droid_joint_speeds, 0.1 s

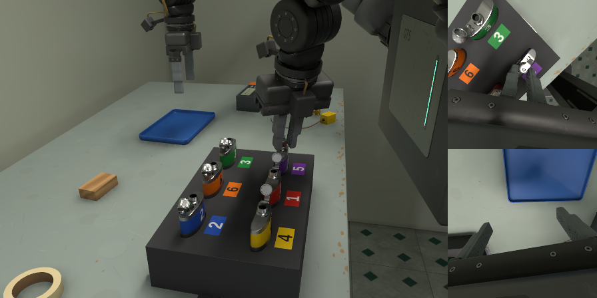R joints 129 28 -128 91 -72 33 147, 563 -289 154, 0 0 -100, 0 -100 0, 110. L joints 134 4 -106 136 -43 7 158, 325 -3 126, 11 -24 -96, -92 -39 -1, 15. Torso joints 565. Camera 337 614 396, 14 -90 -42, -99 -13 -4

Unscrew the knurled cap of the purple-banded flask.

[0.00, -0.01, 0.00, 0.00, 0.00, 0.00, 0.00, 0.00, -0.05, 0.06, 0.02, -0.01, 0.00, 0.02, -0.28, 0.73, -0.001]
